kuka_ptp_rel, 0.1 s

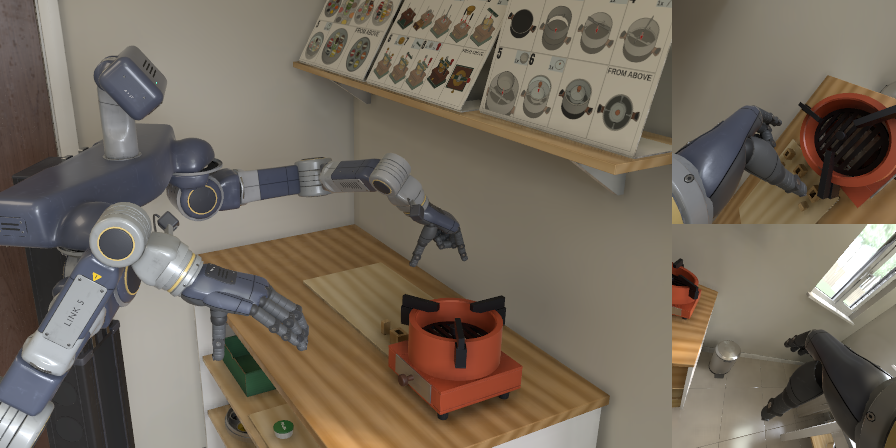R joints 87 78 -35 108 93 -94 6, 394 -375 427, 22 10 -97, 95 18 24, 96, tips 15 -12 123, 21 106 124, 4 106 125, -13 107 122, -28 104 102. L joints 38 88 -75 81 48 -92 55, 613 258 291, -3 14 -99, -93 -37 -2, 71, tips 15 12 123, 15 -104 124, 6 -44 74, -10 -40 64, -22 -39 58. Torso joints 673. Base. Camera 658 -1204 929, -17 92 -36, 98 18 -1

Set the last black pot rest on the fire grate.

L: PTP_REL {A1 3.83, A2 -0.95, A3 1.08, A4 6.53, A5 1.17, A6 -0.77, A7 -1.57}
L: GRIP(70.4)
L: SET_ring({ring_x 0.0, ring_y 0.0, ring_z 1.1})
L: SET_little({little_x 1.0, little_y 0.0, little_z -0.1})
